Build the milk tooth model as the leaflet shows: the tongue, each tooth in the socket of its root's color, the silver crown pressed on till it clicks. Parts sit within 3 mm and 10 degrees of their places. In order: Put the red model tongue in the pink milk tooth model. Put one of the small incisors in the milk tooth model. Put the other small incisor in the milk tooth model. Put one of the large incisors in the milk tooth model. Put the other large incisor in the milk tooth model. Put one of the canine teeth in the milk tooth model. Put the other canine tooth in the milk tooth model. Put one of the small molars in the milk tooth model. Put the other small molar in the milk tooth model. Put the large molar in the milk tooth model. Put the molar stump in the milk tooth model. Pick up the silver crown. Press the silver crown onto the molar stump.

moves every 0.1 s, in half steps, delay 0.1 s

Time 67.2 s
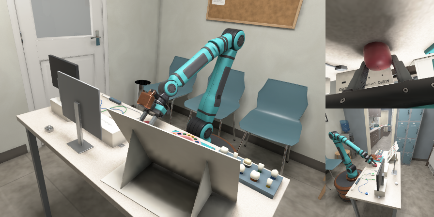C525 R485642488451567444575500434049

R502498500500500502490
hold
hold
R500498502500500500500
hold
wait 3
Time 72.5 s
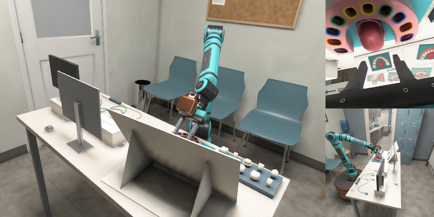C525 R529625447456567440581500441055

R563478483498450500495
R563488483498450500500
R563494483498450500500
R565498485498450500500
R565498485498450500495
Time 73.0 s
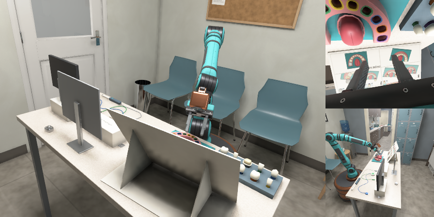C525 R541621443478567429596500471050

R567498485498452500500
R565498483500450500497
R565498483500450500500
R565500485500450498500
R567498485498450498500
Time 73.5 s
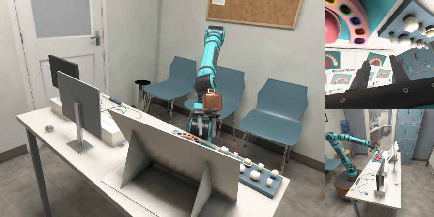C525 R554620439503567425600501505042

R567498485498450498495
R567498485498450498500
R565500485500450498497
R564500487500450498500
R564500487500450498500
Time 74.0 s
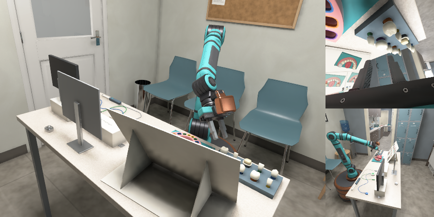C525 R567620436528566430592501538034

R564504487500450498500
R562516489500450498495
R560530488500452498500
R552542491500458498500
R537548493500472500500
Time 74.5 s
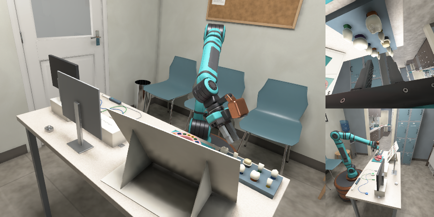C525 R579622433550566444574501567029

R520540499500484500500
R508524501
hold
hold
hold
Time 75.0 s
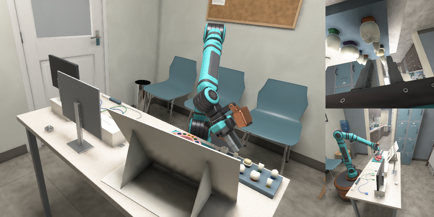C525 R584629432557566451565501576029

hold
R500508502
R500518502
R500528502
R500534502
R502534502
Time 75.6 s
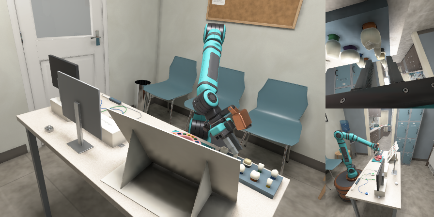C525 R584632432557566451565500576029

R502530502
R502518502
R500508502
hold
R500498502500500500471
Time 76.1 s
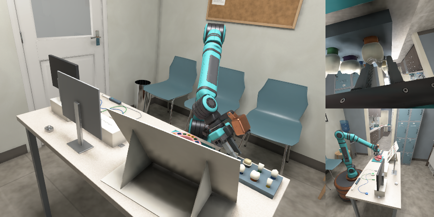C525 R584637432557566451565500576029

hold
hold
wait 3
R500484502
R500464502
R497430504
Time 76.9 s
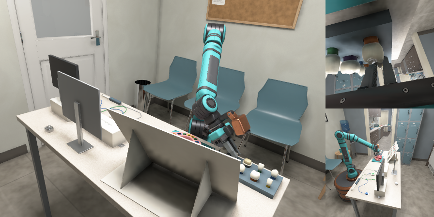C525 R584637432557566451565500576014

R493402507
R472394524500504500500
R448404541500506498500
R421434561500510498500
R403462573500512500500
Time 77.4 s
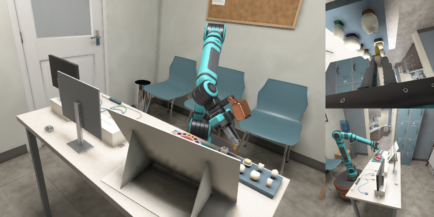C525 R581621434557566450566500575014

R396484580500514500500
R391494583500516502500
R391500583502514502500
R393506584502514502500
R400524577502514500500
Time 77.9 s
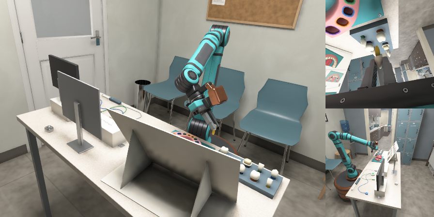C525 R560615450552565445573500569014

R414542567502512500500
R443554546
R468552526
R490536511500502502500
R497518504
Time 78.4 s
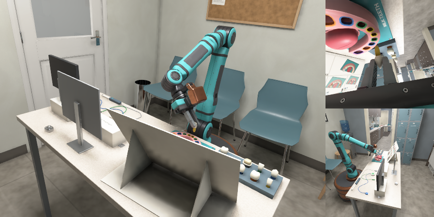C525 R544623462549565442577499564014

hold
hold
hold
R502510500
R502520500
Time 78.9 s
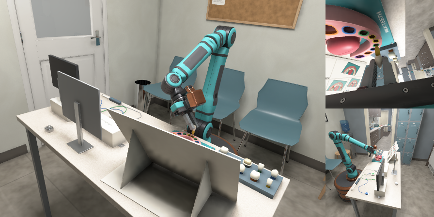C525 R544625462548565441578500563014

R502532500
R502538502
R500538502
R500534502
R500522500
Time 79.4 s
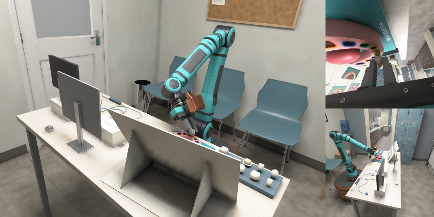C525 R544632462548565441578500563014

R502510500
hold
hold
R502500502500500500510
hold
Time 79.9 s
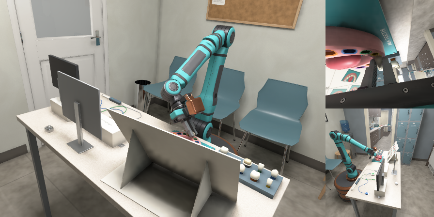C525 R544634462548565441578500563014

hold
hold
R500494502
R500480500
R502460498
R514434484500498500500
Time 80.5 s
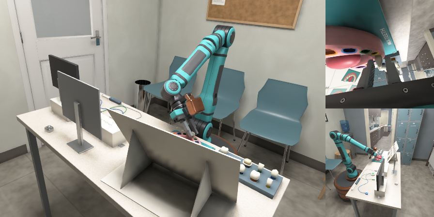C525 R544633462548565441578500563024

R533418466
R557428437500494500500
R579452416500494500503
R591476400500492500500
R598492393500492498500
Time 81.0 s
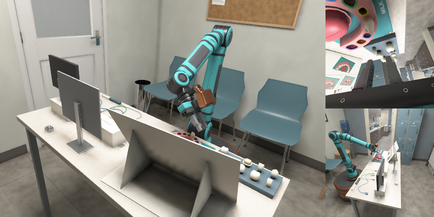C525 R553621452549566443576500565027

R600496391498490498500
R602498391498490498500
R602498391498490500500
R600496391498492500500
R600498391498492500500
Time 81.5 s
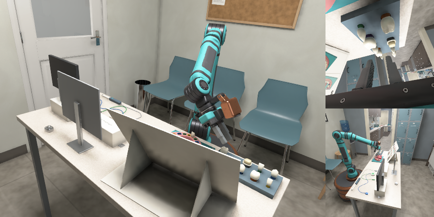C525 R573621429552566447571500570027

R600498391498492498500
R600498391498490498500
R598500393498490498503
R593516398498492500500
R584534409498494500500
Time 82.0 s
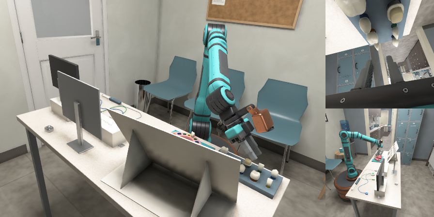C525 R593621407556566450567500574030

R562546434498496500500
R536548463498496498500
R514534486
R502518498
hold
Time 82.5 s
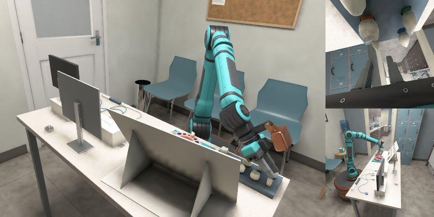C525 R603629396558566451565500576030

hold
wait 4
R497496504
hold
hold
R500504502
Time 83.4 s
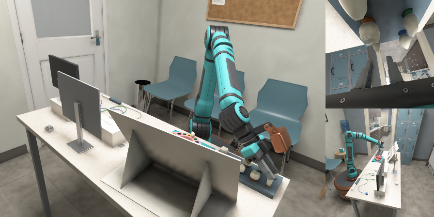C525 R603629396558565451565500576030

R500514502
R500526502
R497532504
R497532504
R497526504
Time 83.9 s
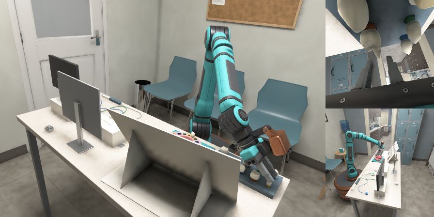C525 R603632396558566451565500576030

R500516502
R500508502
hold
R500498502500500500470
hold
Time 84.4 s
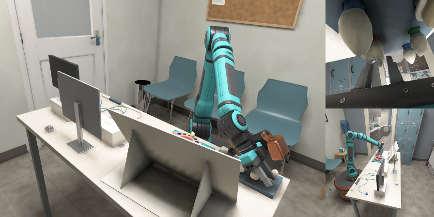C525 R603637396558565451565500576030

hold
hold
hold
hold
R497480504
R497458504
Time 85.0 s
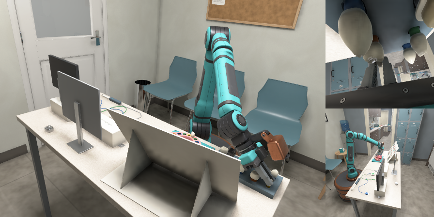C525 R603637396558566451565500576013

R495420507
R490392515
R468388538500498500500
R444408565500496500500
R421440590500494500500
